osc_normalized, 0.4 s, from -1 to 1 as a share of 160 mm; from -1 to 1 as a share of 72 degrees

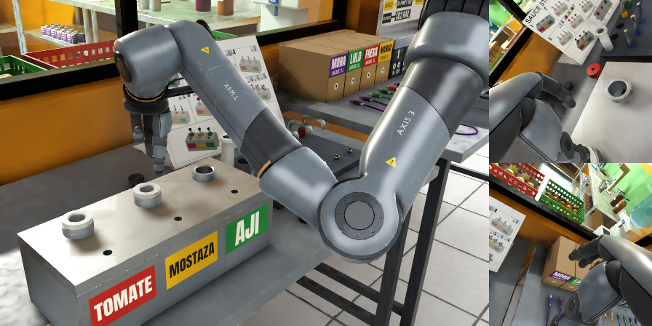R 431 -396 466, -1 0 -100, 90 -43 -1, 96, tips 17 -13 122, 29 106 123, 6 107 125, -18 107 121. L 491 363 188, 1 2 -100, -74 67 0, 58, tips 16 -9 124, 27 -84 125, 6 -84 125, -13 -40 66. Base. Camera -67 907 543, 51 -74 -43, -82 -58 3

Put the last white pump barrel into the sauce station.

[0.000, 0.000, 0.000, 0.000, 0.000, 0.000, -1.00, 0.000, 0.000, 0.000, 0.000, 0.000, 0.000, 0.000, 0.000, 0.000, 0.000, 0.000, 0.000, 0.163, -0.562, -0.066, -0.001, 0.005, -0.136, -0.22, 0.000, 0.000, 0.000, 0.000, 0.000, 0.000, 0.000, 0.000, 0.000, 0.000, 0.000, 0.000, 0.000, 0.000, 0.000]
